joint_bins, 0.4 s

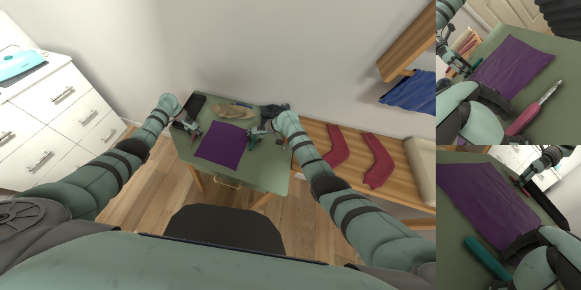R joints 40 15 -17 60 82 -84 -39, 537 -111 776, -1 1 -100, 25 97 0, 32, tips 12 17 104, 18 61 105, 3 62 105. L joints 48 19 -8 42 95 -108 -66, 529 199 776, 0 0 -100, 19 98 0, 32, tips 13 -17 104, 18 -62 106, 4 -62 105. Torso joints 285. Base. Camera 108 10 1398, 51 8 -85, 13 -99 -1

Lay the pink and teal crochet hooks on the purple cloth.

129 127 128 123 127 131 124 102 128 128 128 128 128 128 128 128 128 129 127 128 122 126 132 123 102 128 128 128 128 128 128 128 128 128 128 128 128 128
